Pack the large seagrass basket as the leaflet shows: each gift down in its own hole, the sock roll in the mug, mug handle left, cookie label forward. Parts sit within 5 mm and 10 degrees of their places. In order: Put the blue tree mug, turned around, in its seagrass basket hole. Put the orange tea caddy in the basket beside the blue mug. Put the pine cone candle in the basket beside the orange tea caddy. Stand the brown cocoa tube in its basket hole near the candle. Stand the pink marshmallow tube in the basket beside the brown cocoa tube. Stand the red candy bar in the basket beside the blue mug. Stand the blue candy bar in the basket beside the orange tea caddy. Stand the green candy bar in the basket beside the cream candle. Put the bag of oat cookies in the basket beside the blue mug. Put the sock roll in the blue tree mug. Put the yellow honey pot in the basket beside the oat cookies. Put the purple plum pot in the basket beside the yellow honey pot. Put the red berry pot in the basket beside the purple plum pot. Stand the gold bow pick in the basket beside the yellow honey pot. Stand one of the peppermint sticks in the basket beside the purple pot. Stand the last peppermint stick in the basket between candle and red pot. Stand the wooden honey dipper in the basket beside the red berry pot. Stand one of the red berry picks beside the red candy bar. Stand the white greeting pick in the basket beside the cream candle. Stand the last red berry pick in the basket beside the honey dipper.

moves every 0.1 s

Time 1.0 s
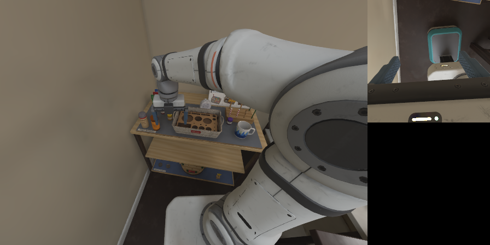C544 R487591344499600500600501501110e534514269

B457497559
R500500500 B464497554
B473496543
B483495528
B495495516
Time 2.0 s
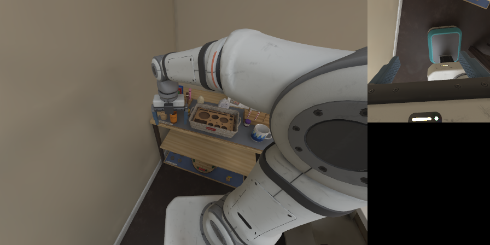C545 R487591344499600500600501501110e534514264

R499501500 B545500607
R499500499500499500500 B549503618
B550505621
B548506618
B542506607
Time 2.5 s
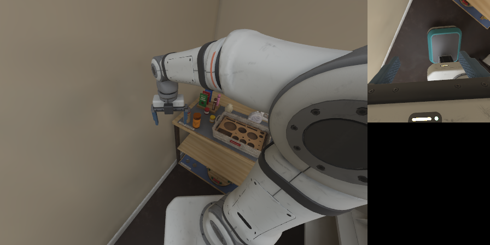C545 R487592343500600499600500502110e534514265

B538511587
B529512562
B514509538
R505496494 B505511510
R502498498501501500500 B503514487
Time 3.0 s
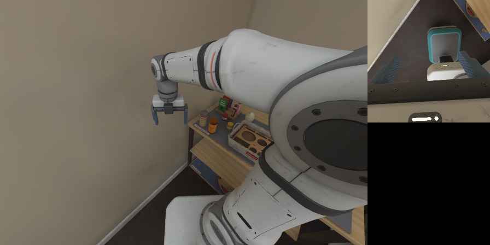C544 R487591344499600500600501502110e533514267

R499501503500501500500 B507514475
B512514459
B516513438
R500500500 B520512418
B524510400
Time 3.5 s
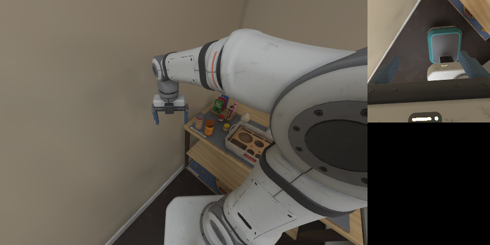C544 R487591344499600500600501501110e534514265

R502501502 B527510385
R501500500500501500500 B529509373
R500500500 B532506365
B533505359
B531506357
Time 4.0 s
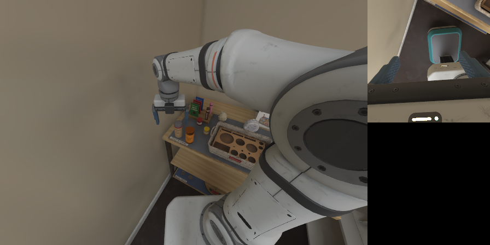C545 R487591344499600500600501500110e533514264

R498499497 B532502359
B532498366
B528500374
B524500385
B524493412
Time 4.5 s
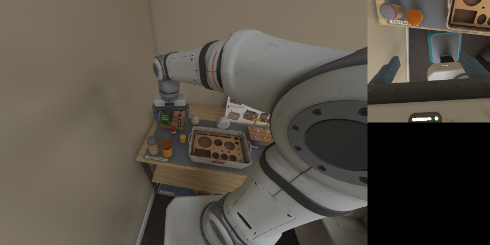C544 R488591344500600500600500500110e535514266

R505500503 B521492430
R501501501 B515495443
R494499493 B511492462
R500500499500499500500 B507490482
R502500501
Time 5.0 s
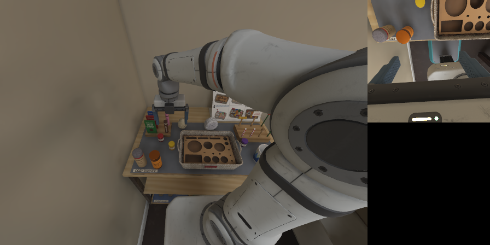C545 R487591344499600500600501501110e533514265

R497499498
hold
hold
R500500500
hold
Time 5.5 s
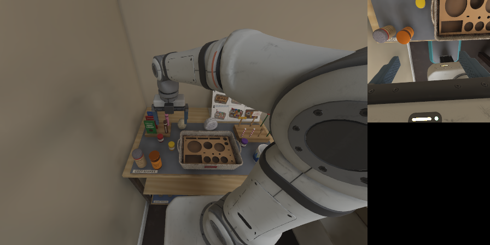C545 R487591344499600500600501501110e534514266

hold
hold
R506499500500499500500 B500500500
R513499500500498500500
R527505501500497500500
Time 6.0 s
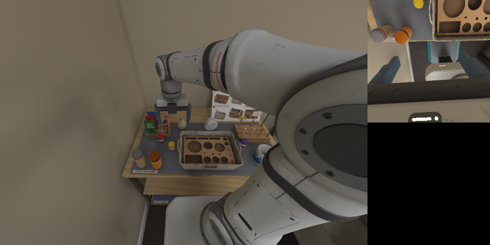C545 R490591344499600500600501503110e535514265

R539513502500495500500
R548519502500494500500
R552522502500493500500
R554524502500493499500
R554524502500493499500
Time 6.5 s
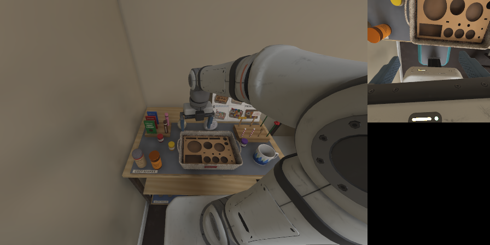C545 R514601344498600500599502513110e536514260

R554524502500493499500
R554524502500493499500
R554524502500493499500
R554524502500493499500
R554524503500493499500
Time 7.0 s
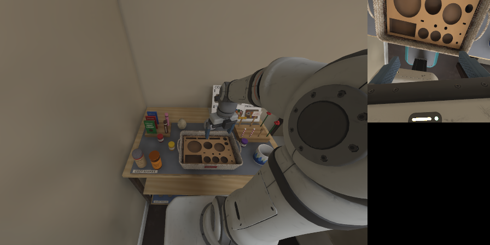C545 R545615345498600500596502527110e535514263

R554524502500492499500
R554523502500492499500
R555523503501493498500
R555523503501493498500
R555523503500493499500
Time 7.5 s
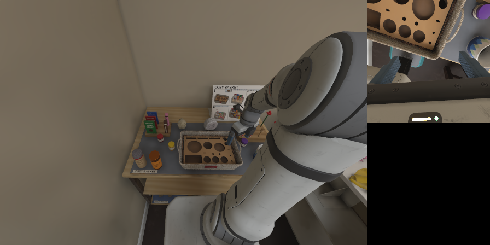C545 R573627346499600500592501540110e541515276

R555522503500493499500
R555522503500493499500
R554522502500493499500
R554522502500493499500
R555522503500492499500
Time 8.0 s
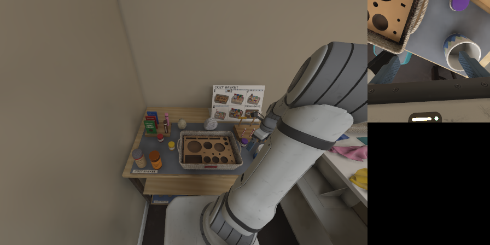C545 R601639346499600500586501551110e556520290

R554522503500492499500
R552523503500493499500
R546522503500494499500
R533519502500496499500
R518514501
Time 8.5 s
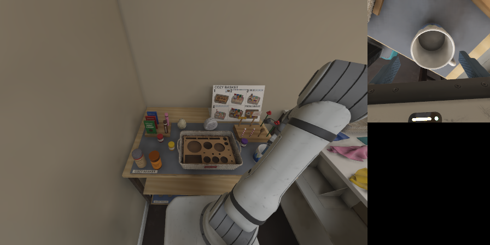C545 R624649347500600500580501560110e573529300

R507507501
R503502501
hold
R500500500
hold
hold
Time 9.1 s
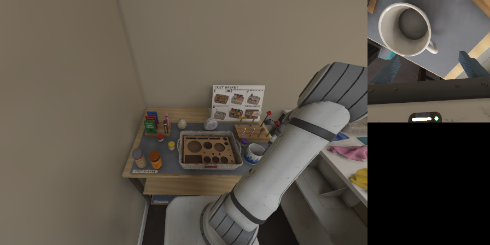C545 R625650347500600500580500560110e575530301

R496500501500499500500
R490500502
R479499504
R469499506
R469499506501499500500
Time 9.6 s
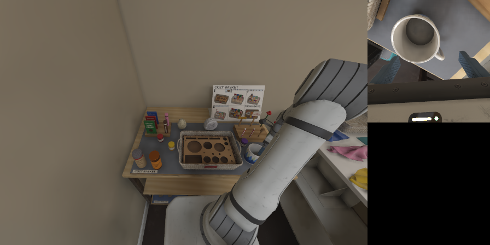C545 R617650349500600500580500560110e571528301

R476500504
R487499502
R495500501
hold
hold
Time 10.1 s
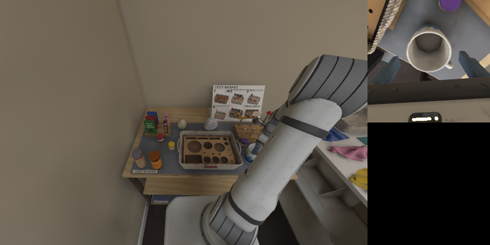C545 R610650350500600500579499561110e567527301

hold
R500504500
R500509500
R500515500
R500520500
R500522500
